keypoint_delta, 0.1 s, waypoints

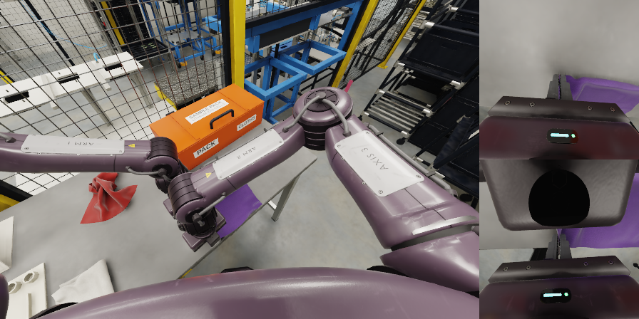R -94 598 145, -2 100 3, 73 0 69, 4. L -158 598 222, 6 100 -7, 75 0 66, 3. Base. Head -6 53. Camera 620, 0 80 60, 100 0 0

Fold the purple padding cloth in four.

R513476511508501506501500500 L514477512499499499506499505 B500500500 E503500
